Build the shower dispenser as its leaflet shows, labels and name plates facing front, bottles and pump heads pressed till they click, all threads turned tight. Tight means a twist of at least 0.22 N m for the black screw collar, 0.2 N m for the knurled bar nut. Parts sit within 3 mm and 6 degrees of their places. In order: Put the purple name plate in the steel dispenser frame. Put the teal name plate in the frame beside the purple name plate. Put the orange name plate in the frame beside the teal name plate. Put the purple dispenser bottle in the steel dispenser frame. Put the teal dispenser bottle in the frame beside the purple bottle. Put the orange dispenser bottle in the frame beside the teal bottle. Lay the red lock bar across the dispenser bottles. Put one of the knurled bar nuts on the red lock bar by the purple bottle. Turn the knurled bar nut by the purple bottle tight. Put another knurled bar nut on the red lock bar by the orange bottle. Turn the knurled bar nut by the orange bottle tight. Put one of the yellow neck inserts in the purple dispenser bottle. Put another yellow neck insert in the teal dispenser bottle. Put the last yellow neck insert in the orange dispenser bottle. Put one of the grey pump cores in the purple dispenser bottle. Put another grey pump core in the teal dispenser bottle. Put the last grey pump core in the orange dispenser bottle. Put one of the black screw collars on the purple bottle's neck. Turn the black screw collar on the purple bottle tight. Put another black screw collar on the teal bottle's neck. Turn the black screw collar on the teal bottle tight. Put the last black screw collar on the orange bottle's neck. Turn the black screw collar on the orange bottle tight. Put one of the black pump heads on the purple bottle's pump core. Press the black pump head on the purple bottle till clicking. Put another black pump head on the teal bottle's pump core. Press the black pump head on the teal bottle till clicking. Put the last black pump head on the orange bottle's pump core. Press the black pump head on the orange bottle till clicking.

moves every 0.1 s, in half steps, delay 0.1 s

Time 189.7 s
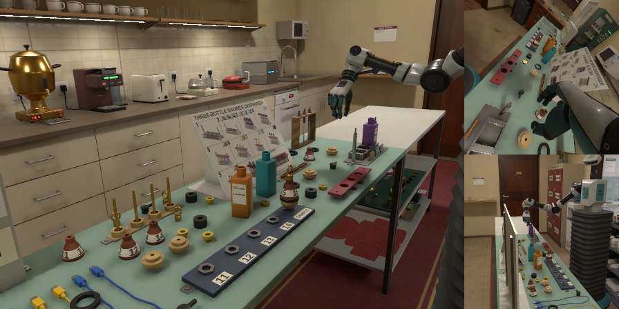C517 R606566589501600498427499432042t515518624i524576625m506575625r490540566l478539559e679528556

R405500437502494502500
R402500435502494502500
R411498439
R422498446502496502500
R436498456
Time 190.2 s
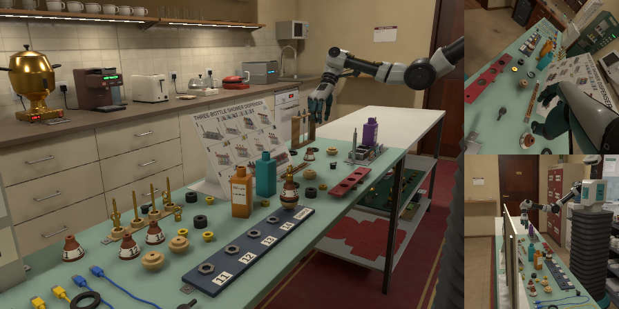C517 R583567575500600499430499429042t515518624i524576625m506575625r490540566l478539559e659523545

R452498465502498500500
R472496480
hold
hold
hold
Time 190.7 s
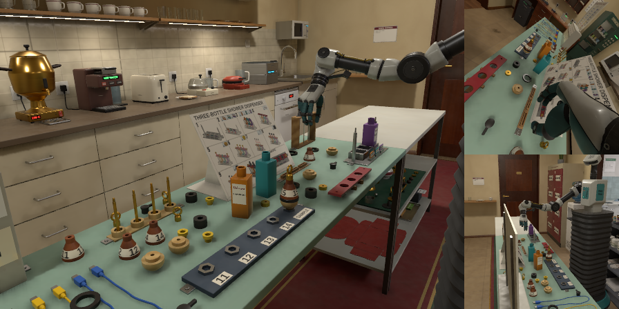C517 R576567571500600500430500428042t515518624i524576625m506575625r490540566l478539559e653519542

hold
B501502500
B503510500
B505521501
B508533502
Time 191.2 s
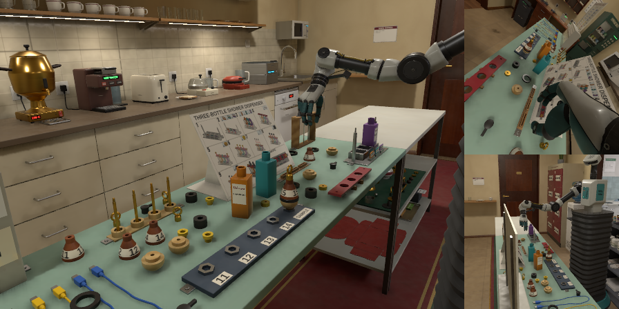C517 R575567568500600499430500428042t515518624i524576625m506575625r490540566l478539559e650519538

B511543502
B514552502
B516559503
B517564503
B517566503
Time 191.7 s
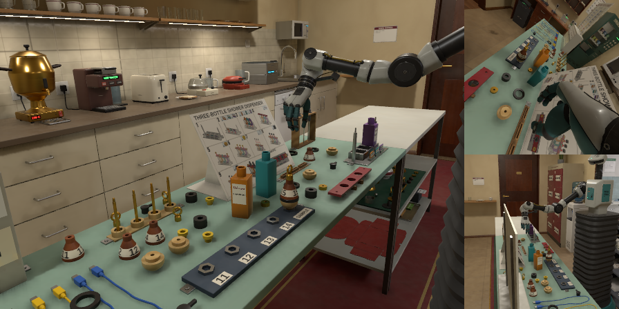C517 R555567544500600500431500428042t515518624i524576625m506575625r490540566l478539559e632519516

B517566503
B517564503
B516561503
B514554502
B512546502
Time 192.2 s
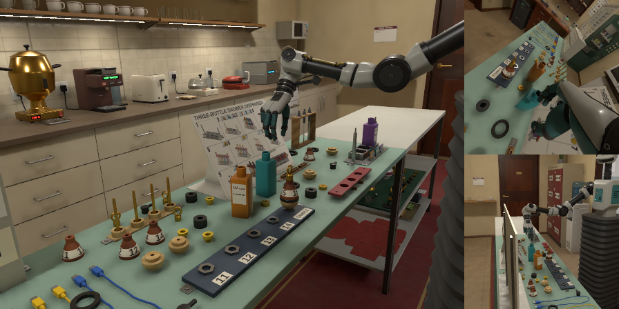C517 R533567516501600500432500427042t515518624i524576625m506575625r490540566l478539559e610519490

B510537502
B507527501
B504515500
hold
hold
